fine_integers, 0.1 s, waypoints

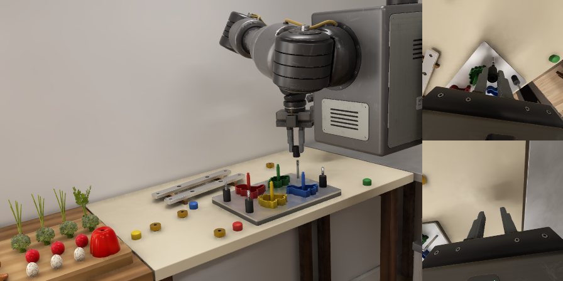R 580 -320 932, 0 0 -100, 8 -100 0, 34. L 477 -86 958, 0 0 -100, -86 -50 0, 20. Base. Camera -558 850 1347, 83 -50 -24, -53 -84 -8
58029,-31990,93191,-31385,-1322,7,3353,47677,-8641,95776,27235,-15644,24,2046,0,0,0

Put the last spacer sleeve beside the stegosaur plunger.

58053,-31947,93101,-31389,-1322,6,3443,48078,-9141,94973,27238,-15642,24,1253,-3,0,-7
